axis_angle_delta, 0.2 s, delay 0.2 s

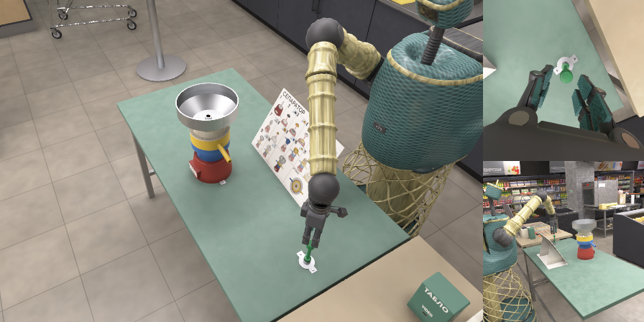R 724 240 162, 0 1 -100, 79 61 0, 46. Base. Camera 1279 710 1192, -37 -60 -71, -86 52 0

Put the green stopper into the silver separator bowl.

position: 0.2 0.3 -1.4
